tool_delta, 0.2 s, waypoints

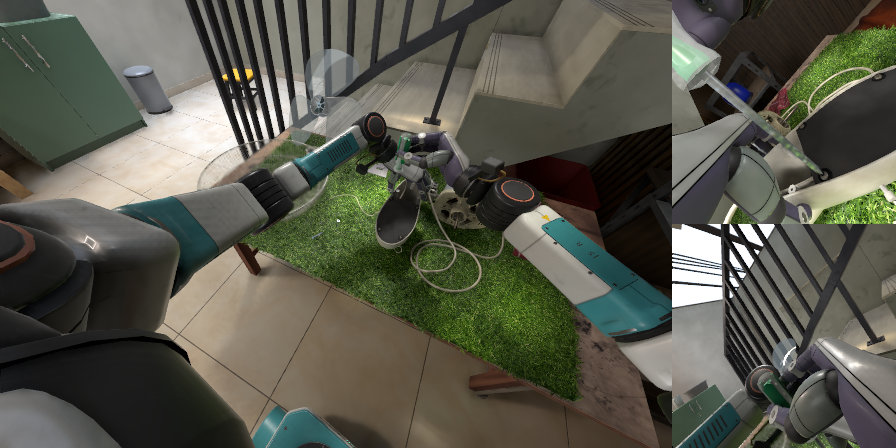R 148 270 437, -92 17 36, 31 -27 91, 16, tips 15 31 122, 21 62 123, 4 62 122, -12 59 119, -27 59 108. L 211 450 486, 24 97 8, -89 18 42, 71, tips 15 -6 122, 21 -96 121, 3 -88 124, -12 -87 120, -28 -88 105. Camera 544, 0 77 64, 100 0 0

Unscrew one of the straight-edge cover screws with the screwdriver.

R499498500481498502486t500526489i500483495m500493497r500497499 L500500501500500500485t502485499i500505501m500507500r500500500l500500500
